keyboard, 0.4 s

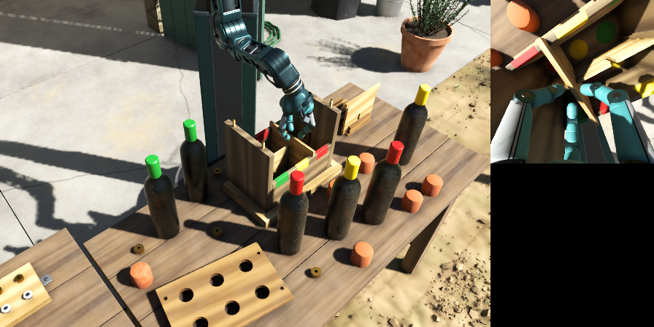R 147 869 976, -1 100 -2, -94 -1 33, 31, tips 0 -24 153, 21 12 152, -21 12 153. Base. Camera 1037, 0 72 70, 100 0 0

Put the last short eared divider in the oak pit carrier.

> d8 r66 w1 q7 j1 z3
